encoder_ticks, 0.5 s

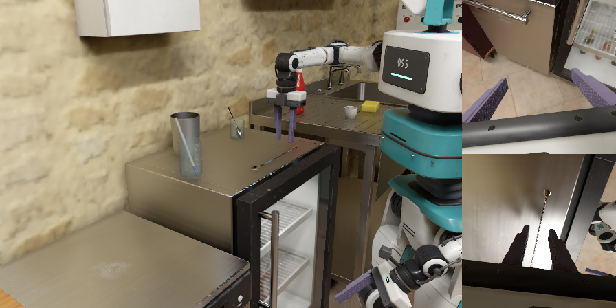R joints 63 84 -66 124 86 -90 -8, 342 -371 939, 0 0 -100, -74 67 0, 38. L joints -35 7 -12 98 3 -18 1, 314 158 615, 68 -20 -71, -21 -97 8, 128. Torso joints 393. Camera 714 974 1364, -13 -94 -33, -99 14 -1
2767,3003,1299,3463,3028,1028,1955,38,1652,2132,1907,3166,2080,1844,2060,128,393

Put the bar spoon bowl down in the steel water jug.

2762,3002,1298,3465,3024,1033,1991,38,1652,2132,1907,3166,2080,1845,2060,128,393
